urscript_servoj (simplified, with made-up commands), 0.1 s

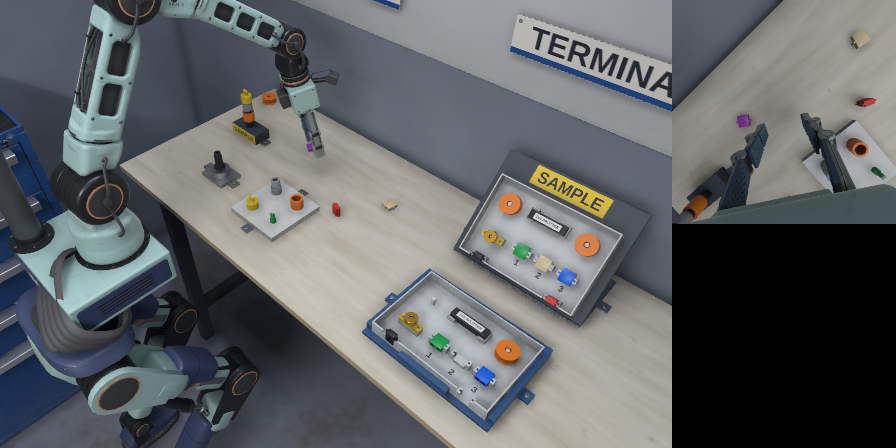R joints -2 23 -8 103 0 44 22, 553 -55 94, 17 -7 -98, -44 -90 -1, 60. Torso joints 254. Base. Camera -213 -900 905, 51 51 -69, 70 -71 -1
servoj([-0.0396, 0.4025, -0.1379, 1.7988, -0.0074, 0.7620, 0.3793])
rq_move(144)
set_torso([0.254])
set_base([0.000, 0.000, 0.0000])

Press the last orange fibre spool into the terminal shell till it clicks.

servoj([-0.0930, 0.4324, -0.0943, 1.7514, -0.0108, 0.7635, 0.3719])
set_base([0.000, 0.000, -0.0001])
